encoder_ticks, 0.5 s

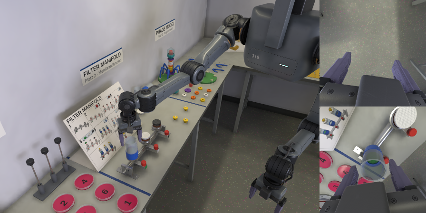R joints 59 -2 -1 31 37 -89 76, 693 -266 173, 0 0 -100, -94 35 0, 71. L joints 1 1 2 100 6 -102 -8, 438 275 61, 0 0 -100, 0 -100 0, 94. Torso joints 524. Base. Camera 1116 437 904, -54 -63 -56, -76 65 0
2714,2023,2039,2400,2468,1033,2913,71,2062,2061,2072,3189,2112,892,1960,94,524,0,0,2048

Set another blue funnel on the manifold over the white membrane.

2668,2050,2020,2513,2290,961,2627,71,2062,2061,2072,3188,2112,893,1960,94,524,0,0,2048
